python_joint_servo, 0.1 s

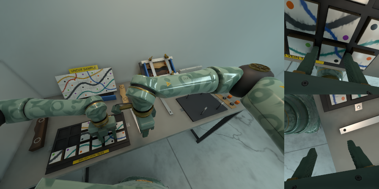R joints 95 10 -92 115 -125 106 140, 320 21 152, -1 0 -100, 93 37 -1, 64. L joints 74 54 -95 126 -128 93 68, 301 191 31, -23 -10 -97, 40 -92 0, 53. Torso joints 359. Base. Head 5 46. Camera 139 7 536, 69 6 -72, 8 -100 0
right.servo_j([1.658, 0.169, -1.614, 2.008, -2.188, 1.856, 2.441])
right.gripper.move(0.064)
left.servo_j([1.290, 0.934, -1.663, 2.194, -2.230, 1.623, 1.183])
left.gripper.move(0.053)
torso.move(0.359)
base.move(0.000, 0.000, 0.000)
head.move(0.080, 0.803)

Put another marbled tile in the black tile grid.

left.servo_j([1.289, 0.934, -1.663, 2.195, -2.233, 1.622, 1.185])
left.gripper.move(0.060)
head.move(0.081, 0.803)
